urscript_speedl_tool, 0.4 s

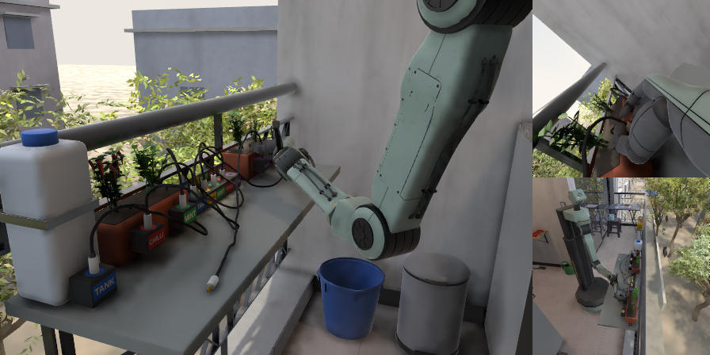R -18 273 1266, -73 10 68, 68 0 73, 4, tips 23 39 128, 24 73 131, 8 52 90, -13 48 80. Base. Camera 371, 0 28 96, 100 0 0

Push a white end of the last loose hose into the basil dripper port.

speedl(in_tool([-0.001, -0.003, 0.011, 0.00, 0.00, 0.00]), a=5)
rq_move(255)
set_thumb([0.000, 0.012, 0.002])
set_index([0.003, -0.012, 0.001])
set_middle([0.000, 0.000, 0.000])
set_ring([0.000, 0.000, 0.000])
set_base([0.000, 0.000, 0.000])
